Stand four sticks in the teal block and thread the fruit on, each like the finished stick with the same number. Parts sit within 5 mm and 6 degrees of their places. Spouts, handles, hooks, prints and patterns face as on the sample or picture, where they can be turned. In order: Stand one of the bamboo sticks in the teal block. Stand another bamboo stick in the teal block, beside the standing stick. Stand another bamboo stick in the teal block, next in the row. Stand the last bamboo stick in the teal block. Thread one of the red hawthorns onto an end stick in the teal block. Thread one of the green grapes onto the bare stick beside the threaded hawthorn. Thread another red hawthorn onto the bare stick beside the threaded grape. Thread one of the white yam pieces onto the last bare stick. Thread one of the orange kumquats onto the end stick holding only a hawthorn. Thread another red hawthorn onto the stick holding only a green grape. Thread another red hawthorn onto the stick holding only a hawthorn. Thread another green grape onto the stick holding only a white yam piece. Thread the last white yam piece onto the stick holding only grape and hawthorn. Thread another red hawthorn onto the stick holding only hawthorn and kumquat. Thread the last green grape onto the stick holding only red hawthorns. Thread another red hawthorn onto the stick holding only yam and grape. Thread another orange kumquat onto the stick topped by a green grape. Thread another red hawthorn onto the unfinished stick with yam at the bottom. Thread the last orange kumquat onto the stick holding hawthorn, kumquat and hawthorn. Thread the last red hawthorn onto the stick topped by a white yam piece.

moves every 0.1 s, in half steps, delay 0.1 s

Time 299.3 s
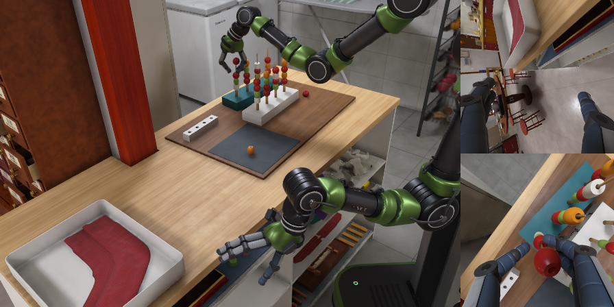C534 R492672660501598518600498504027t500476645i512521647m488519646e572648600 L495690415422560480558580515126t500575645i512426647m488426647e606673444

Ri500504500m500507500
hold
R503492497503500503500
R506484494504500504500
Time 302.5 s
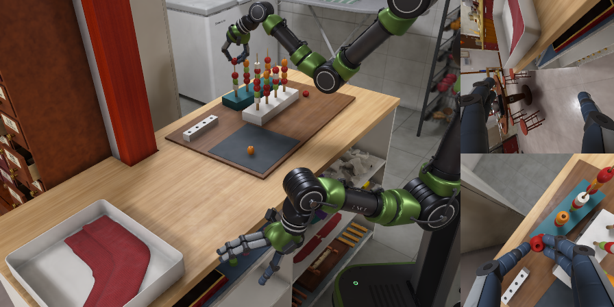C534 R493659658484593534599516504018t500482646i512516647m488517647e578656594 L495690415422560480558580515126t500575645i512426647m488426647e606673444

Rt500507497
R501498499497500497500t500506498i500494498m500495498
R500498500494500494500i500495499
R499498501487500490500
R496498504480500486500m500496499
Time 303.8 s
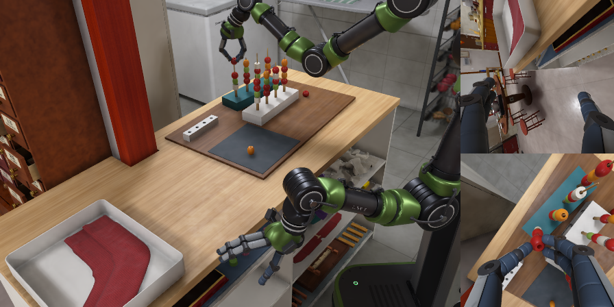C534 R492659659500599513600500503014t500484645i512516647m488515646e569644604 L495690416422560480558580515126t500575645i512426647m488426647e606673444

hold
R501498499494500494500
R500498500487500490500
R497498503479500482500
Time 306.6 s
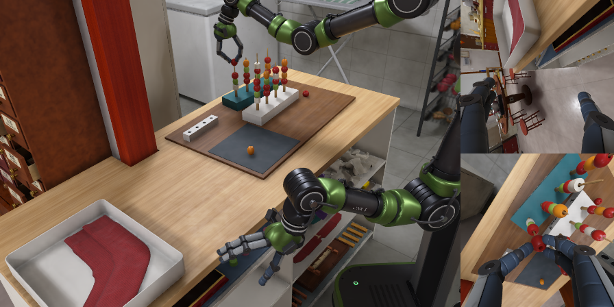C534 R491661659520598491598480505013t500486644i512516646m488516646e561627612 L495690415422560480558580515126t500575645i512426647m488426647e606673444

R503520500
hold
hold
hold
hold
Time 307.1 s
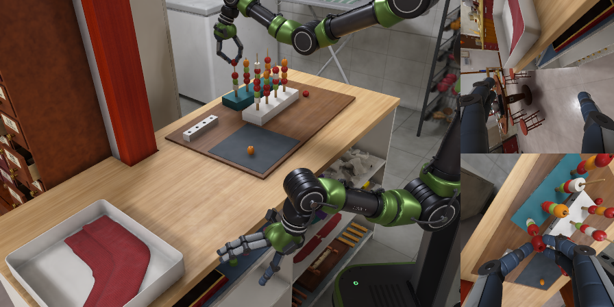C534 R491661659520598491598481505013t500486644i512516646m488516646e561627612 L495690415422560480558580515126t500575645i512426647m488426647e606673444

R504524499
R504528499
R504536499
R504542499
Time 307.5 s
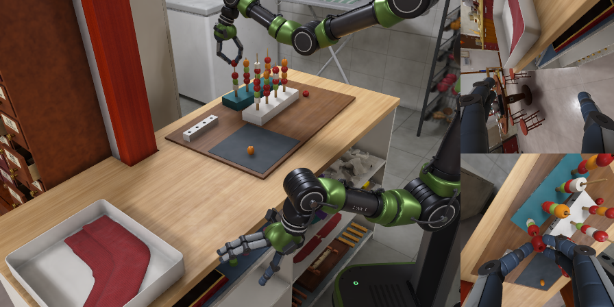C534 R491662659520598491598481505013t500486644i512516646m488516646e561627612 L495690415422560480558580515126t500575645i512426647m488426647e606673444

R504550499
R503554500
R504552499
R504544499
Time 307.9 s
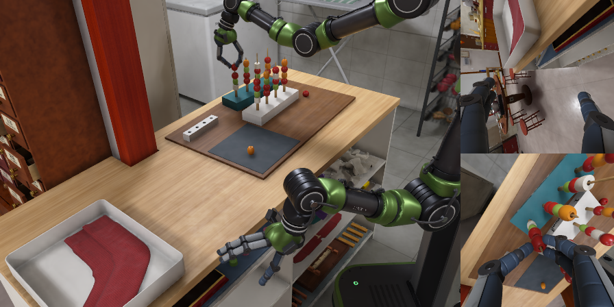C534 R491667659520598491598480505013t500486644i512516646m488516646e561629611 L495690415422560480558580515126t500575645i512426647m488426647e606673444

R504534499
hold
hold
hold
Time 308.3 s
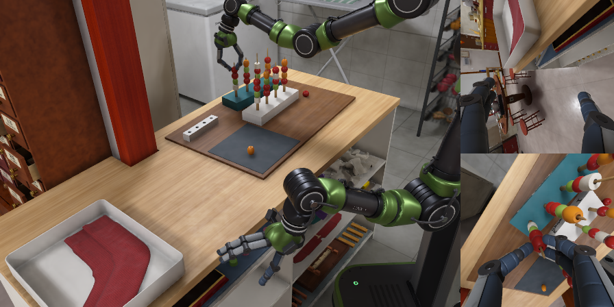C534 R491669659520598491598481505013t500486644i512516646m488516646e562629611 L495690415422560480558580515126t500575645i512426647m488426647e606673444

R506514500t500501500i500497500m500498500
R506506500t500501500i500499500m500499500
R506500500t500499500i500501500m500501500
R504498496t500497500i500503500m500503500
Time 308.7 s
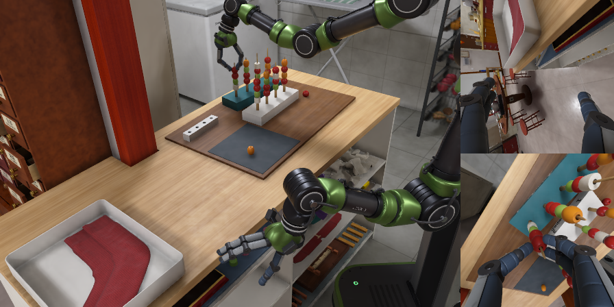C534 R491669659520597490598480505015t500485644i512517646m488517646e562629611 L495690415422560480558580515126t500575645i512426647m488426647e606673444

R507492482t500495500i500504500m500504500
R509486462t500490500i500509500m500509500
R511490432503498503500t500488500i500512500m500511500
R509500405506494506500t500491501i500507501m500507501
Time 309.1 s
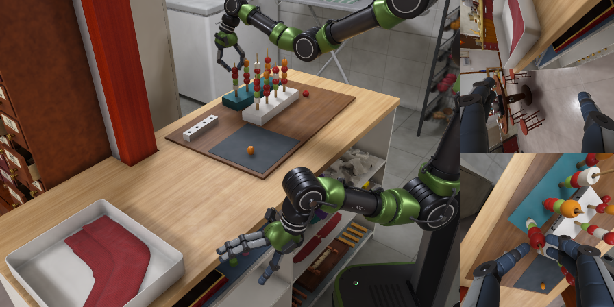C534 R492668655520598491598481505032t500476644i512525646m488525646e563634608 L495690416422560480558580515126t500575645i512426647m488426647e606673444

R507516381507492507500t500495501
R504530367509490508500t500498501m500501500
R504538361511490508500
R505542360511488508500
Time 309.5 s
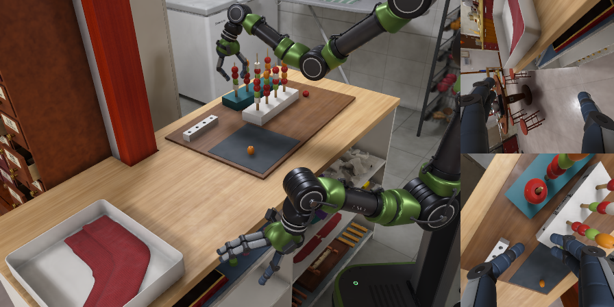C534 R492671637516599496598484509040t500471645i512529647m488528647e566645599 L495690415422560480558580515126t500575645i512426647m488426647e606673444

R511542360513488510500
R515544358511486511500
R521542358511486511500
R525542360511486511500
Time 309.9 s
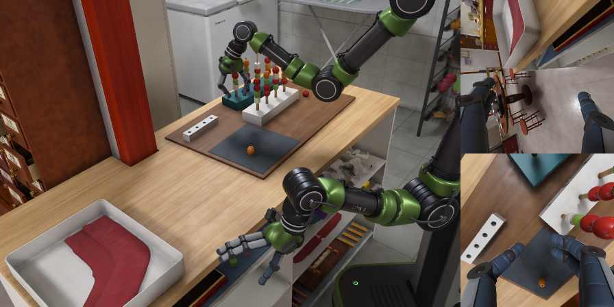C534 R494678614510599504598489515041t500471646i512528647m488529646e574658583 L495690415422560480558580515126t500575645i512426647m488426647e606673444

R528542362513488510500
R531542362513488510500
R531540362513488510500
R532540364510488510500
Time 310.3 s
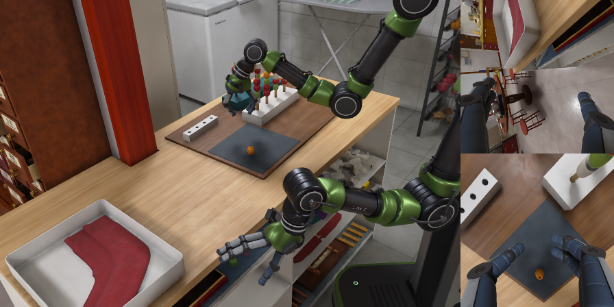C534 R498686591504599512597494521041t500471646i512528647m488529646e586667570 L495690415422560480558580515126t500575645i512426647m488426647e606673444

R534540368510488510500
R531540377509490508500
R527536398506492506500
R519528423504496504500
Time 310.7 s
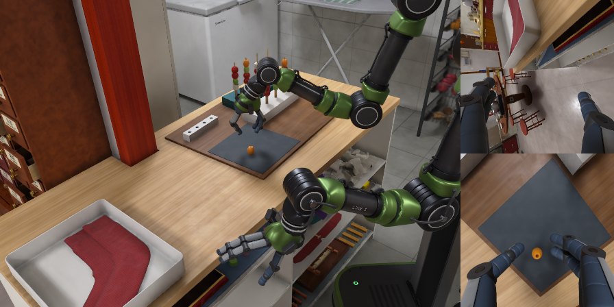C534 R503692570498598519596497527041t500471646i512528647m488529646e599672561 L495690415422560480558580515126t500575645i512426647m488426647e606673444

R512518456
hold
hold
hold
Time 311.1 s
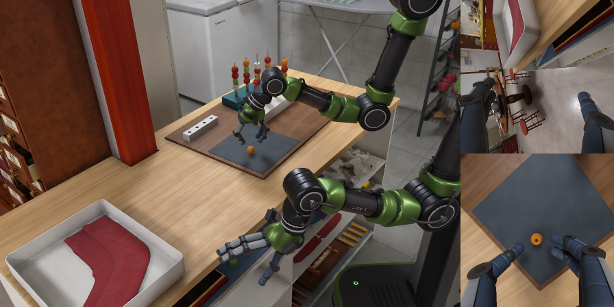C534 R504695562496598520596498528041t500471646i512528647m488529646e604673558 L495690415422560480558580515126t500575645i512426647m488426647e606673444

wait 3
R501500501
hold
hold
R499512501500498500500t500505500i500495500m500495500
R499524501
R499538501
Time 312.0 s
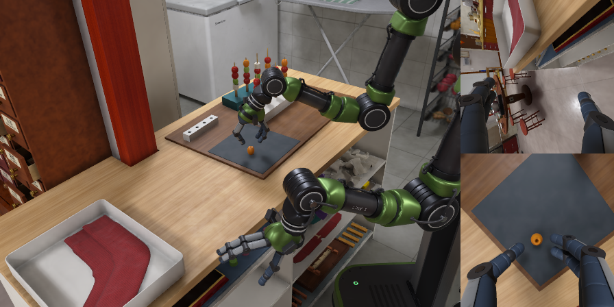C534 R504696562496598520596498529039t500472646i512528647m488528646e604673558 L495690415422560480558580515126t500575645i512426647m488426647e606673444

R499542501501500501500t500503499i500497499
R501538501t500506498i500495498m500496499
R501528501t500501500i500499500m500499500
R503516500t500499501
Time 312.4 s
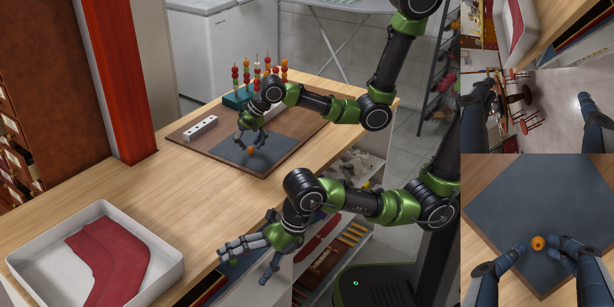C534 R504702562496598520596498529028t500477645i512522646m488523646e605673558 L495690415422560480558580515126t500575645i512426647m488426647e606673444

Rt500497501i500502501
hold
hold
hold
Rt500505500i500495500m500496500
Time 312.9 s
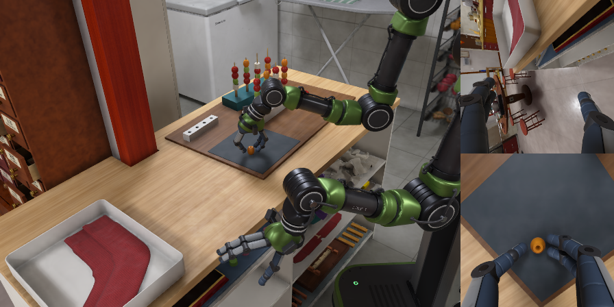C534 R504705562496598520596498529030t500476645i512523647m488523646e606673558 L495690415422560480558580515126t500575645i512426647m488426647e606673444

hold
R501500501t500505500i500495500m500496500
Rt500505500i500495500m500496500
Rt500505500i500495500m500496500
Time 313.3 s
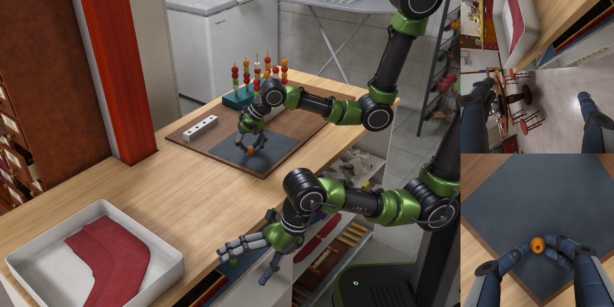C534 R504705562496598520596498529020t500481645i512518647m488519646e606673558 L495690415422560480558580515126t500575645i512426647m488426647e606673444

Rt500505500i500495500m500496500
Rt500501500i500499500m500500501
Rt500504498i500497498m500498499
Rt500507497i500494498m500495498
Ri500494498
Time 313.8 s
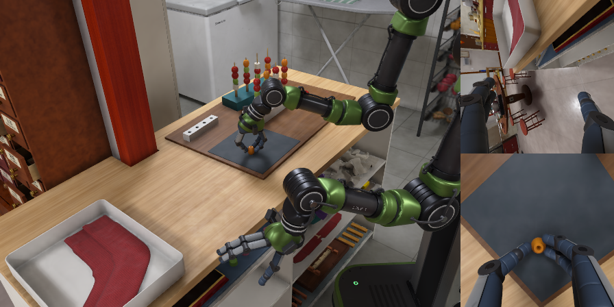C534 R504705562496598520596498529016t500483646i512516647m488517647e606673558 L495690415422560480558580515126t500575645i512426647m488426647e606673444

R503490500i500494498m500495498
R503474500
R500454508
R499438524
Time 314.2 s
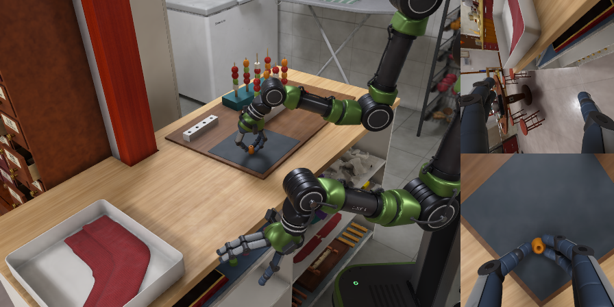C534 R504704562496598520596498529014t500484645i512515647m488516646e606673558 L495690415422560480558580515126t500575645i512426647m488426647e606673444

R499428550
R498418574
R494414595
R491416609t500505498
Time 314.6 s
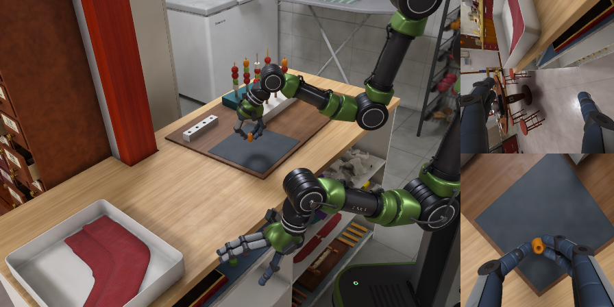C534 R503691571495598520596498529008t500488644i512512645m488514645e600672561 L495690415422560480558580515126t500575645i512426647m488426647e606673444

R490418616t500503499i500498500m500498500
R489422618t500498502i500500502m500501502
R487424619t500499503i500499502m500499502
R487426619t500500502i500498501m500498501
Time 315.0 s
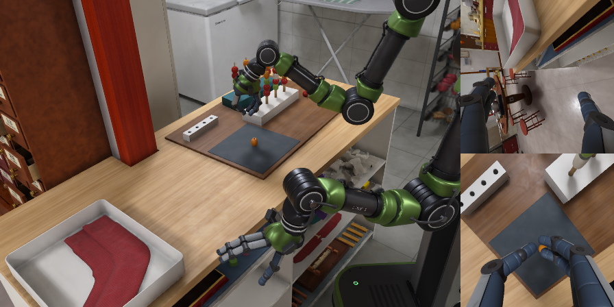C534 R501677590495598520596499529005t500489644i512510646m488513646e590668568 L495690415422560480558580515126t500575645i512426647m488426647e606673444

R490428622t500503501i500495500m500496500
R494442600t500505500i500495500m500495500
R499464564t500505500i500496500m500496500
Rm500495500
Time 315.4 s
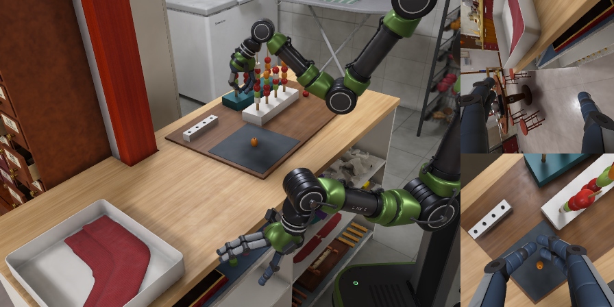C534 R499667607496598520596498529000t500492646i512507647m488509646e583664575 L495690415422560480558580515126t500575645i512426647m488426647e606673444

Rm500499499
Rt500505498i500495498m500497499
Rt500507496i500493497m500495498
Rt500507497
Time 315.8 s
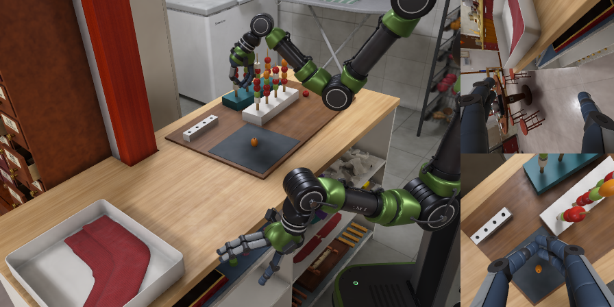C534 R499666610496598520596498529000t500495645i512505647m488506646e581663577 L495690415422560480558580515126t500575645i512426647m488426647e606673444

Rt500503498i500497498m500498499
Rt500491500i500508500m500509500
R503498500t500479501i500515500m500520501
Rt500481501i500520501m500519501
Rt500482501i500519501m500516501
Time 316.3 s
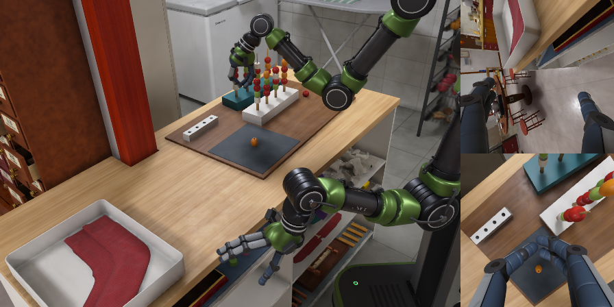C534 R499666610496598520596498529005t500488645i512509646m488512646e581663577 L495690415422560480558580515126t500575645i512426647m488426647e606673444

Rm500509500
hold
hold
hold
